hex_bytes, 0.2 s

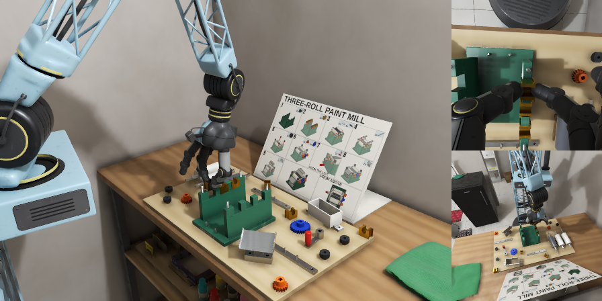R -75 577 1106, -19 98 -9, -61 -5 79, 11, tips 0 -18 175, 30 95 176, 0 17 177, -30 95 176. Base. Camera 720, -2 41 91, 100 6 0

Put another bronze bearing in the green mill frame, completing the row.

7F780181A7EB80180EFFF800800800800800800800800800800800800800800800
